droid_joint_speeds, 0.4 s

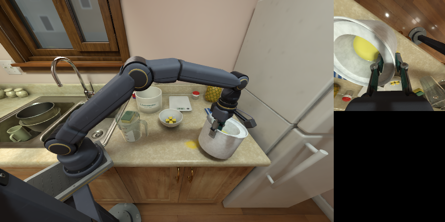R joints 35 48 1 56 -2 79 -114, 554 -315 148, -5 0 -100, -98 18 5, 29. Camera 172 -399 511, 57 56 -60, 71 -71 0

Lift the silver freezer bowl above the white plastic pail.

[0.01, -0.03, 0.00, 0.07, 0.00, -0.04, 0.00, 1.00]
